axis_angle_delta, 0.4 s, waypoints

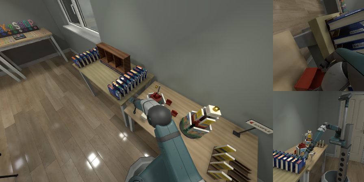R 275 669 54, 43 10 -90, -23 97 0, 36, tips 15 10 125, 15 78 125, 6 44 70. Base. Head 55 50. Camera -15 236 873, 37 52 -77, 81 -58 0

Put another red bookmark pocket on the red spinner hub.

position: -5.3 -5.1 5.5; rotation: 0.00 0.09 1.00 2.9; gripper: 2.2; thumb: 0.1 1.4 -0.1; index: 0.1 -1.4 -0.2; middle: 0.0 0.0 -0.4
base: 0.0 0.0 0.0
